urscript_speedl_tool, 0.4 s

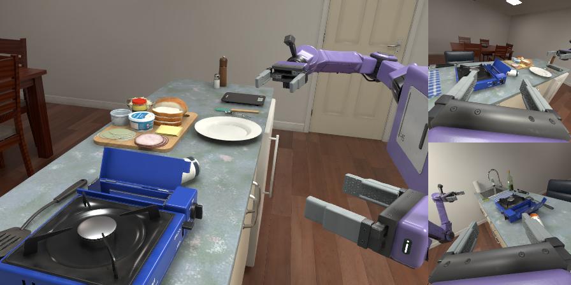R 182 228 963, -56 20 -81, -81 6 58, 94. L 177 249 409, -69 7 72, 72 3 69, 94. Camera 522, 2 39 92, 100 -5 0

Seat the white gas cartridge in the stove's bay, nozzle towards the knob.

speedl(in_tool([-0.098, 0.194, 0.191, -0.16, -0.47, 0.00]), a=5) # right
rq_move(0) # right
speedl(in_tool([0.000, 0.000, 0.000, 0.00, 0.00, 0.00]), a=5) # left
rq_move(0) # left
